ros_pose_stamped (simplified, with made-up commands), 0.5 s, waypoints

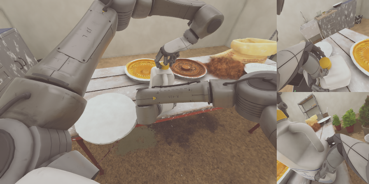R 602 174 93, 73 46 -50, 53 -85 -1, 104, tips 8 -13 132, 25 112 134, 7 111 135, -11 110 132. L 646 203 271, 16 15 -98, 68 -73 0, 40, tips 14 -24 134, 27 -80 135, 6 -79 135, -11 -47 60. Camera 128 44 560, 63 39 -67, 52 -85 0
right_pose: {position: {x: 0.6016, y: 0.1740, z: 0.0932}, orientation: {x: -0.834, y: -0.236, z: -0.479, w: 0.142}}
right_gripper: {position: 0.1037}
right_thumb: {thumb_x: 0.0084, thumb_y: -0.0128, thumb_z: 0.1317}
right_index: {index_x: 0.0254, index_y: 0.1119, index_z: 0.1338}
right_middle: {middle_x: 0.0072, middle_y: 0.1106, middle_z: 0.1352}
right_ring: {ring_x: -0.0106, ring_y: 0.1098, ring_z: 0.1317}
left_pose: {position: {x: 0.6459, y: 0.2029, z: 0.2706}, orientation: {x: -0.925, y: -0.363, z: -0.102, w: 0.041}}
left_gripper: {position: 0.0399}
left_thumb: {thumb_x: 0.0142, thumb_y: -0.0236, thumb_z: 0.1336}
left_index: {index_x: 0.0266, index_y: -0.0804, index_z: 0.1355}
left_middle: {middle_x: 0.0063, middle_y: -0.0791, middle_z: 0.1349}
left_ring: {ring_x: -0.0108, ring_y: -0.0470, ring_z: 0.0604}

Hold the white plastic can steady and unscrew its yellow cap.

right_pose: {position: {x: 0.6012, y: 0.1743, z: 0.0933}, orientation: {x: -0.833, y: -0.237, z: -0.480, w: 0.139}}
right_gripper: {position: 0.0929}
right_thumb: {thumb_x: 0.0004, thumb_y: 0.0122, thumb_z: 0.1327}
right_index: {index_x: 0.0246, index_y: 0.0860, index_z: 0.1377}
right_middle: {middle_x: 0.0060, middle_y: 0.0866, middle_z: 0.1351}
right_ring: {ring_x: -0.0107, ring_y: 0.1012, ring_z: 0.1326}
left_pose: {position: {x: 0.6465, y: 0.2032, z: 0.2705}, orientation: {x: -0.925, y: -0.364, z: -0.102, w: 0.036}}
left_gripper: {position: 0.0496}
left_thumb: {thumb_x: 0.0134, thumb_y: -0.0169, thumb_z: 0.1337}
left_index: {index_x: 0.0262, index_y: -0.0863, index_z: 0.1355}
left_middle: {middle_x: 0.0063, middle_y: -0.0854, middle_z: 0.1349}
left_ring: {ring_x: -0.0108, ring_y: -0.0459, ring_z: 0.0619}
